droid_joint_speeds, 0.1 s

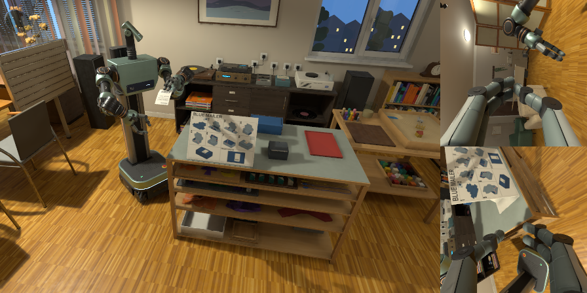R joints 67 20 50 56 -108 88, 690 -271 1034, 20 67 -72, 18 -75 -64, 30, tips 0 -24 145, 12 23 147, -12 23 146. L joints 59 -18 77 50 -77 -36, 676 -108 1222, 38 -91 -13, -9 11 -99, 0, tips 0 7 144, 12 -6 146, -12 -6 147. Torso joints 627. Base. Camera 1913 -860 1754, -61 58 -54, 68 73 3

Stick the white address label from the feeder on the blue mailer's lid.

[-0.03, -0.01, 0.09, 0.01, -0.02, 0.05, 0.76, 0.000, 0.000, 0.000, 0.000, 0.000, 0.000, 0.000, 0.000, 0.000, -0.02, 0.01, 0.05, 0.01, -0.02, 0.02, 1.00, 0.000, 0.000, 0.000, 0.000, 0.000, 0.000, 0.000, 0.000, 0.000, 0.000, -0.192, 0.262, -0.01]
